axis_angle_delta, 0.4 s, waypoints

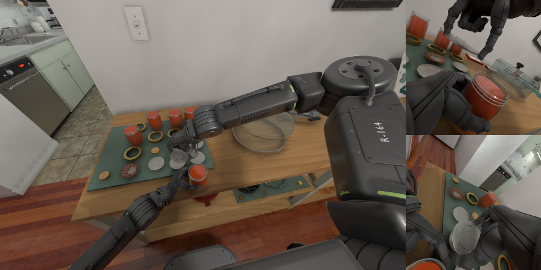R 439 9 887, 1 1 -100, 58 82 1, 43, tips 12 1 104, 12 77 105, 5 37 56, -8 35 50, -18 34 45. L 378 -43 808, 0 -96 -29, -100 0 0, 63, tips 13 -1 105, 18 -76 105, 3 -77 105, -10 -77 102, -24 -73 92. Base. Head -11 45. Camera 133 -15 1281, 69 -13 -71, -19 -98 0

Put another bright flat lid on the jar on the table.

right position: -5.7 -5.2 -0.8; rotation: -0.50 0.85 0.18 0.9; gripper: 2.9; thumb: 0.0 0.8 0.0; index: 0.0 -0.7 0.1; middle: 0.0 0.0 0.0; ring: 0.0 -0.1 0.1; little: 0.0 -0.1 0.1
left position: 0.0 0.0 0.0; rotation: 0.00 0.00 1.00 0.4; gripper: 4.8; thumb: 0.0 -3.6 -0.6; index: -0.1 2.0 -0.1; middle: 0.0 1.0 -0.1; ring: 0.0 0.6 0.0; little: 0.0 0.0 0.0
base: 0.0 0.1 0.0
